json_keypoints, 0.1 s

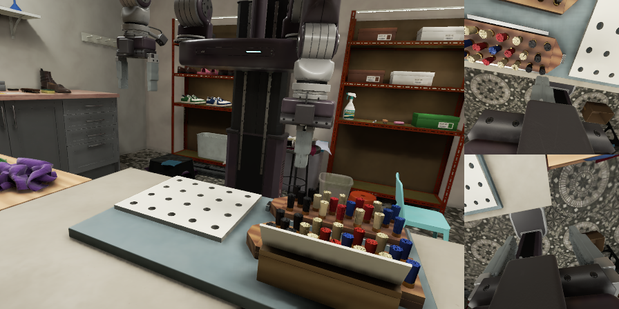R 319 -200 248, 0 0 -100, 0 -100 0, 94. L 372 276 127, 1 0 -100, 1 -100 0, 0. Base. Camera 915 362 270, -88 -39 -25, -42 91 6
{"right": {"points": [319.9, -199.7, 368.1, 319.4, -142.9, 248.0, 319.4, -256.9, 248.2]}, "left": {"points": [371.5, 276.3, 246.9, 372.5, 266.4, 126.9, 372.3, 286.4, 126.9]}, "base": [0.0, 0.0, 0.000]}

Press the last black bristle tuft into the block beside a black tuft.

{"right": {"points": [317.0, -201.1, 368.6, 316.8, -144.2, 248.6, 316.9, -258.2, 248.6]}, "left": {"points": [360.3, 274.7, 300.3, 361.5, 244.8, 180.3, 360.8, 304.7, 180.3]}, "base": [-0.2, -0.1, 0.000]}
